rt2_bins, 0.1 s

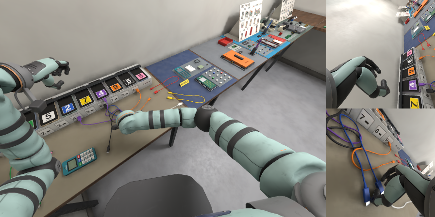R 471 49 762, -3 -10 -99, 97 -25 -1, 15, tips 14 20 91, 14 59 91, 6 37 62. L 499 258 1064, 48 8 -88, -81 42 -41, 12, tips 14 -22 90, 14 -57 92, 5 -36 62. Base. Head -9 46. Camera 153 -11 1329, 57 -10 -82, -15 -99 2

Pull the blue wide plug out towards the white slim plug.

0 127 128 127 128 128 128 207 128 128 128 128 128 128 128 128 128 128 128 128 128 128 128 218 128 128 128 128 128 128 128 128 128 128 128 128 128 128
